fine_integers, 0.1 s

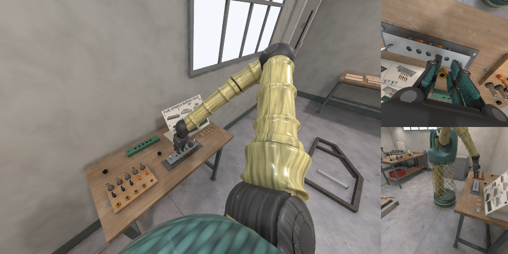R 584 -369 947, 25 1 -97, 0 100 1, 22. Base. Camera 114 -57 1608, 57 -51 -64, -66 -75 0
58431,-36855,94684,3,28852,99,2238,0,0,0

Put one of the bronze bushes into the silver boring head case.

58502,-36703,94043,4,28977,98,0,-2,0,0
